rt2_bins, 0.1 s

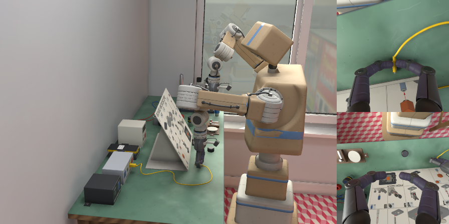R 298 -99 193, 0 0 -100, -5 100 0, 25, tips 0 -21 130, 0 21 130. L 301 140 0, -5 0 -100, 3 100 0, 2, tips 0 12 130, 0 -7 127. Base. Camera 27 1638 785, 26 -91 -33, -96 -28 1

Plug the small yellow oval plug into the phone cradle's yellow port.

0 128 128 128 128 128 128 204 128 128 128 128 128 128 128 129 128 128 128 128 255 128 128 128 128 128 128 128 128 128
